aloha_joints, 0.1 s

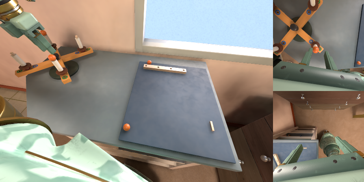R joints 153 73 -113 116 -117 137 -131, 389 -362 257, 0 0 -100, -84 -54 0, 110. L joints 91 109 -58 115 -119 121 -28, 331 527 206, 18 -2 -98, 8 -100 3, 40. Torso joints 245. Base. Head 30 52. Camera 171 38 432, 53 31 -79, 50 -87 0
[1.596, 1.902, -1.009, 2.004, -2.082, 2.116, -0.491, 0.36, 2.675, 1.274, -1.968, 2.026, -2.037, 2.392, -2.278, 1.00, 0.245, 0.000, 0.000, 0.000, 0.524, 0.906]

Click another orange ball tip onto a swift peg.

[1.602, 1.889, -0.984, 2.022, -2.014, 2.117, -0.580, 0.36, 2.674, 1.273, -1.967, 2.026, -2.036, 2.391, -2.277, 1.00, 0.245, 0.000, 0.000, 0.000, 0.524, 0.907]
